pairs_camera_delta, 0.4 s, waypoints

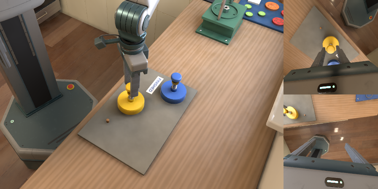R -368 -41 592, -4 62 78, -73 51 -44, 128. L -33 -25 858, -4 62 78, -35 -74 57, 46. Camera 1624, 4 -62 -78

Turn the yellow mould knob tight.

R: position x=+0 y=+0 z=+0 rotation rx=-0.1 ry=+0.0 rz=+0.0 | L: position x=+0 y=+0 z=+0 rotation rx=+0.3 ry=-3.2 rz=-4.0 grip=-21
